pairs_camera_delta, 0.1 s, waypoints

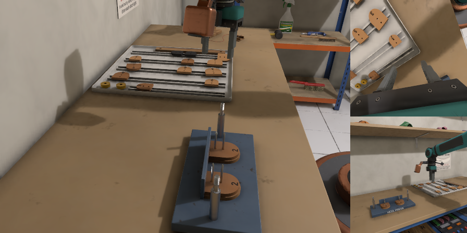R 116 -177 883, -1 88 47, 85 25 -45, 64. Camera 1213, 1 -87 -48

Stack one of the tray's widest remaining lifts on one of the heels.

position x=+8 y=-28 z=+86 rotation rx=+0.8 ry=-16.2 rz=-9.4
